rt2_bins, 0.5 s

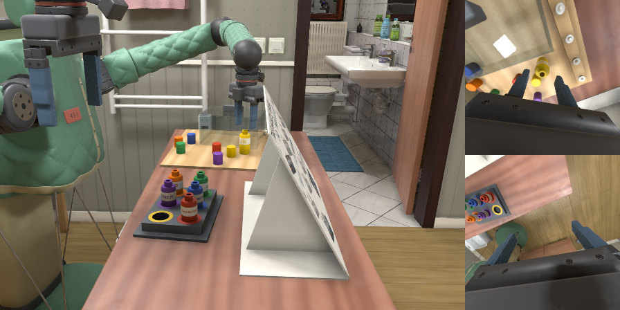R 557 -684 318, 0 0 -100, 0 -100 0, 110. L 684 48 108, 0 0 -100, 82 -57 0, 50. Camera 882 -1206 453, -18 93 -34, 98 19 1

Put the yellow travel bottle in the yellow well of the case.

0 128 128 128 128 128 128 0 128 127 96 129 127 128 138
